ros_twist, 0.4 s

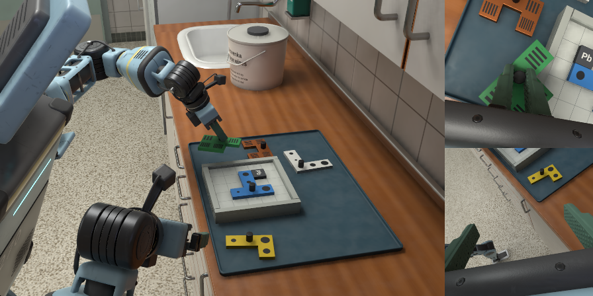R 416 -100 257, 13 77 -63, 98 -20 -4, 110. L 459 476 103, 44 20 -87, 42 -91 1, 15. Base. Camera 548 -697 785, -6 85 -52, 100 7 -1

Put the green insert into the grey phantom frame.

right_twist: {linear: {x: 0.000, y: 0.000, z: 0.000}, angular: {x: 0.00, y: 0.00, z: 0.00}}
right_gripper: {position: 0.110}
left_twist: {linear: {x: 0.019, y: -0.056, z: 0.001}, angular: {x: 0.01, y: 0.00, z: -0.70}}
left_gripper: {position: 0.000}
cmd_vel: {linear: {x: 0.000, y: 0.000}, angular: {z: 0.000}}
